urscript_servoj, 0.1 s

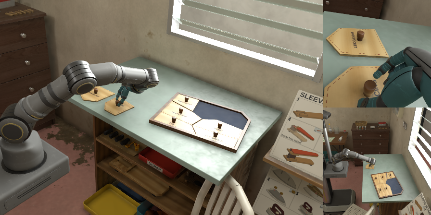R joints 49 46 40 75 18 77 -64, 492 -44 894, -39 30 -87, 60 80 1, 24, tips 13 14 105, 13 65 105, 6 37 62. Torso joints 453. Base. Camera -369 -851 1588, 71 48 -52, 60 -80 8
servoj([0.8490, 0.8093, 0.7017, 1.3177, 0.3069, 1.3448, -1.1248])
rq_move(178)
set_thumb([0.013, 0.014, 0.105])
set_index([0.013, 0.065, 0.105])
set_middle([0.006, 0.037, 0.062])
set_torso([0.453])
set_base([0.000, 0.000, 0.0000])

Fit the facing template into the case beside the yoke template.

servoj([0.8521, 0.8063, 0.7028, 1.3313, 0.3077, 1.3354, -1.1301])
set_thumb([0.013, 0.013, 0.105])
